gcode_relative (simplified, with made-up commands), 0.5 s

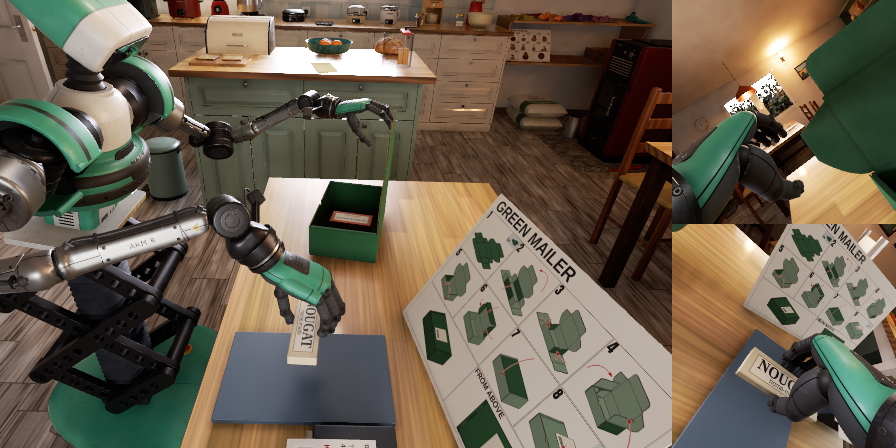R 537 -372 916, 0 0 -100, 100 0 0, 39, tips 16 19 124, 21 73 126, 4 73 125, -13 72 122, -27 69 109. L 697 265 1000, 68 -21 -70, -68 19 -71, 65, tips 15 -6 124, 21 -87 126, 4 -87 125, -12 -87 122, -27 -88 110. Base. Camera 570 -871 1400, 1 85 -52, 100 0 3

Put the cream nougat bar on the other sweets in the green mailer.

T1 G91 G1 X19.3 Y106.4 Z26.8 A0.1 B-0.2 C-2.8 S24.1
T2 G91 G1 X0.0 Y0.0 Z0.0 A0.0 B0.0 C0.0 S65.7
